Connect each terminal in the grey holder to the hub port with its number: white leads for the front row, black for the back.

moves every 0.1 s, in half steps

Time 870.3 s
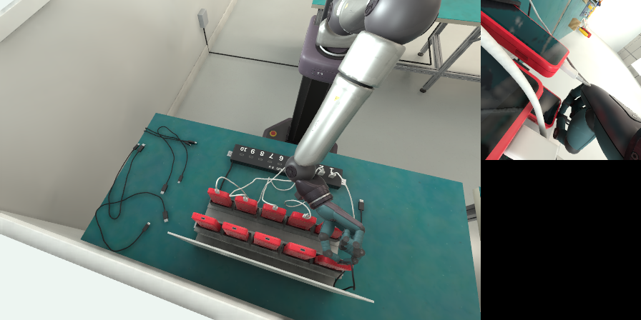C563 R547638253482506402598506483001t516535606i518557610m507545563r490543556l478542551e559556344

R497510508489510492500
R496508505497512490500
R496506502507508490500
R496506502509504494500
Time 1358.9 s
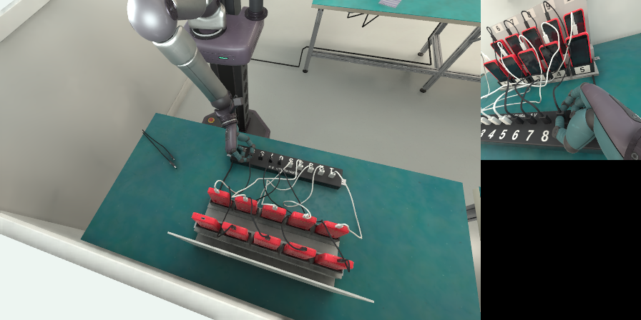C563 R499677343573559465455503411000t518536606i519554609m506545563r490544556l479542550e448567372

R501518506497490498500
R502518504497486500500
R502518504499484502500
R502518504499484502500
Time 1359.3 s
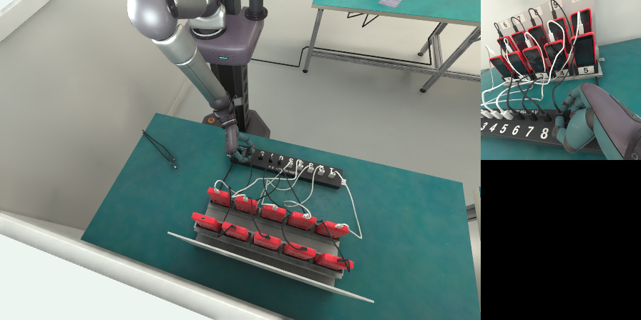C563 R500678344573561469461500408000t519536606i519555609m506545563r490543555l479542549e448566373

R501518506494486498500
R499518504492492494500
R498518506493500490500
R496518505495508486500
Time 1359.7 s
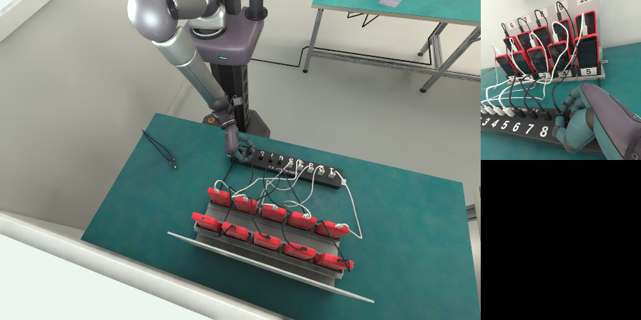C563 R500678344573561469464496407000t519537606i519555609m506545563r490543555l479542548e448567372

R496520505497514483500
R498520503503518482500
R498520503506518482500
R499520504509518484500
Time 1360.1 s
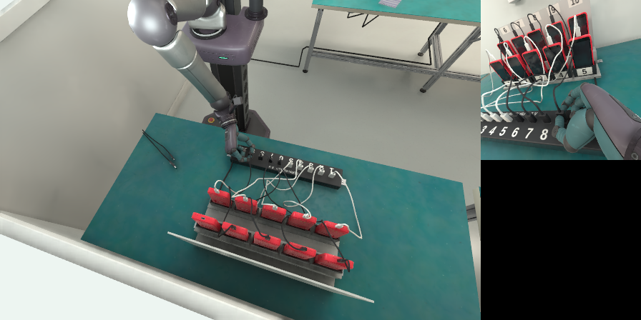C563 R499677344573558464457498410000t519536606i519554609m506545563r490544556l479542549e447569372

R499520504511514486500
R500520503512510491500
R502520504510504493500
R502520504504496495500
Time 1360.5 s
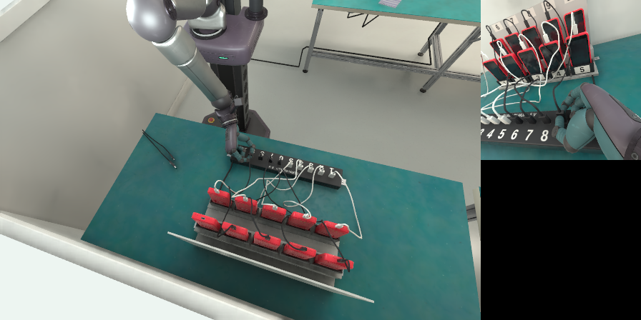C563 R499678344572560465455502411000t519536606i519554609m506545563r490544556l479542549e447567372

R501520506496490495500
R501520506
hold
hold
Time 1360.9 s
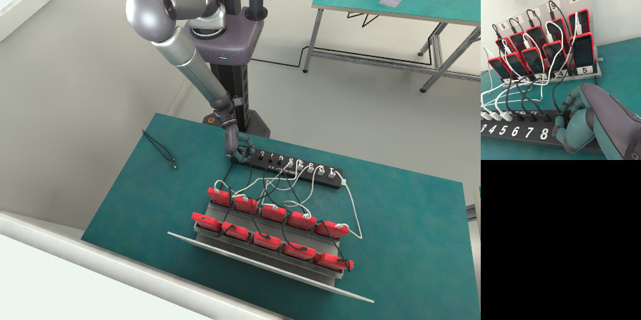C563 R499678344573560467459500409000t519536606i519555609m506545563r490544555l479542549e447567372

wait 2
R501514506499500494500
R501508506500500497500
R501502506
R499498504501500498500
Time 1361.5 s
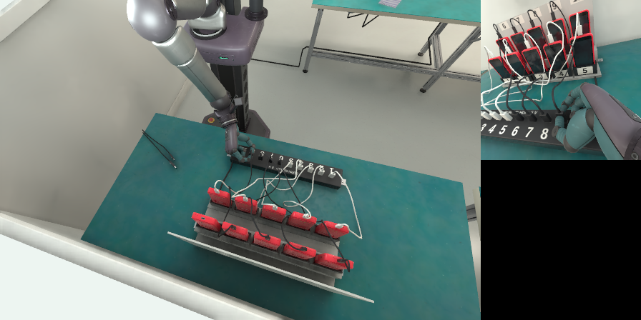C563 R500678344572561467459499409000t519536607i519555609m506545563r490544556l479542549e447566372

hold
R499498504
hold
hold
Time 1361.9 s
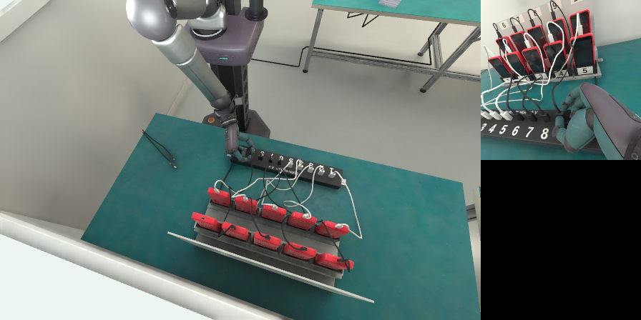C563 R500677344572561467459500409000t519536607i519555609m506545563r489544556l478542550e447566373

hold
Rt501515490i503485489
Rt501512493i503488492m500500499
R498500503500500503500t500509495i502491494e512496501
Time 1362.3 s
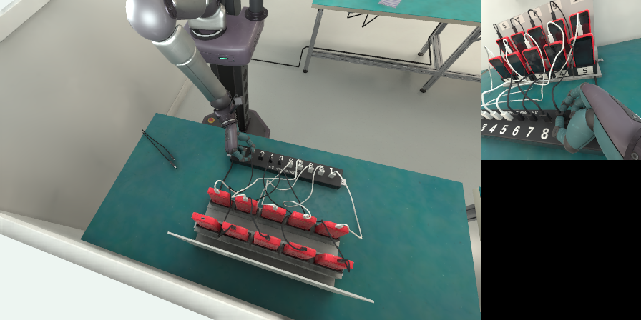C563 R500677344572561467459500409000t518536606i519555609m506545563r489544556l478542550e447566373

R498500503502500507500t501508496i502492495
R498498503505500514500t500506496i501493495
R500498503506502519500t500505497i500494496
R499498502507502525500t500503498i500496497m500500501r500499500l501499501
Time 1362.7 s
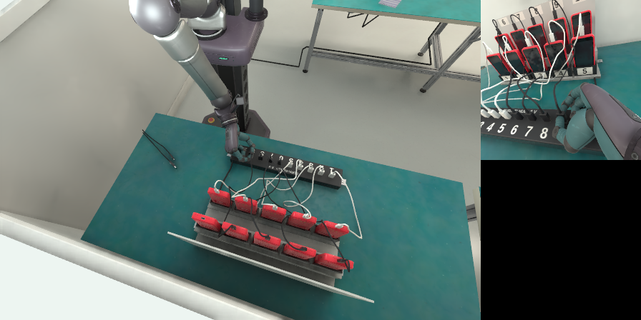C563 R499677344569566469459499409000t518536606i519555609m506545562r489544556l478542550e451563374

R500498503507500525500t500502499i501497498m500499503r500499502l501499502
R499498504506500519500m500499504r500499503l501499503
Rm500499504r500499503l501499503
hold
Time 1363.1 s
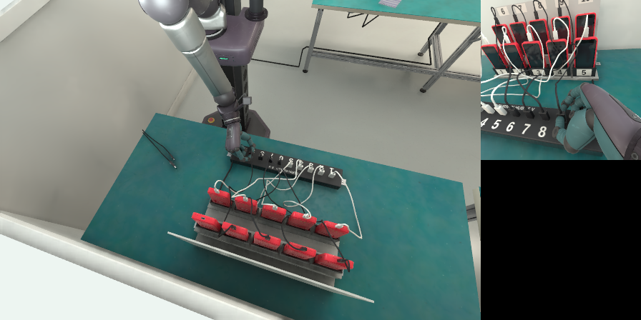C563 R499677344561574471459498409000t518536606i519555609m506544566r490542559l479541553e456558375

R499498502500500503500
hold
hold
Rt500503499i500496498m500500501r500500501l500500501
